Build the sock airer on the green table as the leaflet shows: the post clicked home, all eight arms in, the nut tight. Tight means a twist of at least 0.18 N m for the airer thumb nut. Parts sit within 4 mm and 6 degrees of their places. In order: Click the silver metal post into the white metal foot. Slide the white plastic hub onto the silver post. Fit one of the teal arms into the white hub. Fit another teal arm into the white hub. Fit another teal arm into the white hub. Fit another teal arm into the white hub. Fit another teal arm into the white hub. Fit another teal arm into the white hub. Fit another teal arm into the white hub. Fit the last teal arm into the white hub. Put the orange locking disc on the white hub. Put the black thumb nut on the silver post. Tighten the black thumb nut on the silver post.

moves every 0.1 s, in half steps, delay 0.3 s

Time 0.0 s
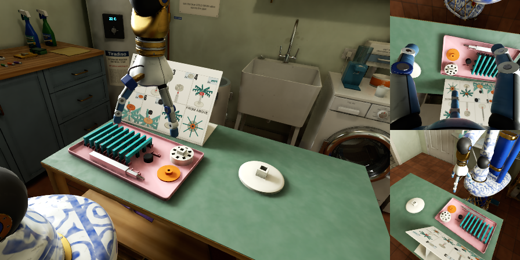C532 R477566365500600501432500574142t500418647i571541647m429541647e435480299

hold
R496500501500496500500t500506500i495497500m505497500
R493502504500492500500t500512500i490494500m510494500
R489502505500488500500t500511500i490494500m510494500
R487502507500486500500t500509499i491495499m509495499
R486506508500480500500t500506500i491495500m509495500
R483514511500474500500t500505500i490495500m510495500
R479518512500470500500t500506500i490494500m510494500
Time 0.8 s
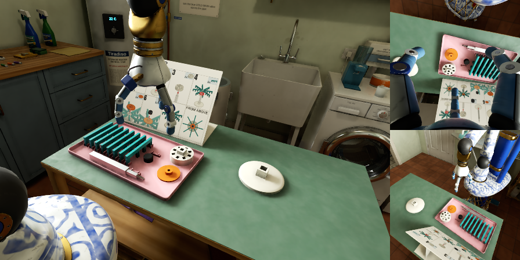C532 R475566366500600500428500569124t500430647i560535647m440535647e435480299

R479518512500468500500t500507500i490494500m510494500
R477520511500466500500t500508500i490494500m510494500
R476524512500464500500t500508500i490494500m510494500
R477526514500464500500t500508500i490494500m510494500
R477524514501464501500t500508500i490494500m510494500
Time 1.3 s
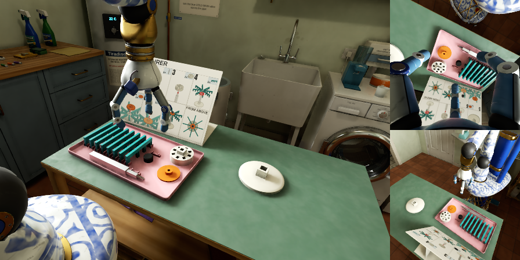C532 R470570368500600500413500549095t500440647i546526647m454526647e435480301

R479526512501464501500t500508500i489494500m511494500
R477528511500464500500t500511500i489494500m511494500
R479528512500464500500t500512500i494496500m506496500
R479528512500464500500t500512500i495497500m505497500
R477528511500464500500t500512500i496498500m504498500
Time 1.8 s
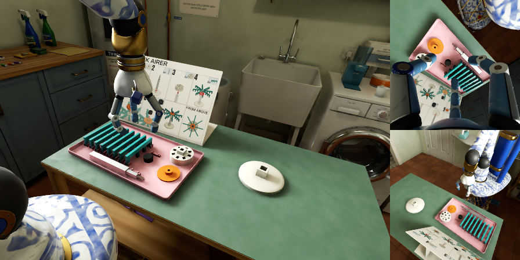C532 R465576371500600501402500521066t500452647i532519647m468519647e436480303

R479528512500464500500t500503499i494497498m506497498
R479528512500464500500t500512496i482490492m518490492
R479528512501464501500t500505500i501500500m500499500
R479530512501464501500t500508498i493496497m507496497
R479530512500464500500t500514495i487492493m513492493
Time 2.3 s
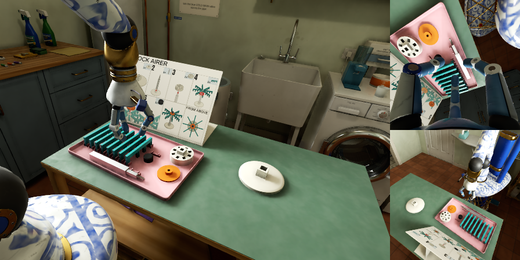C532 R458584375500600500401500485039t500468646i522513646m478513646e437481308

R479530512500464500500t500498501i506503502m494504502
R480528511500464500500t500494503
R479530509500464500500
R477530511501464501500i506504502
R479530512501462501500
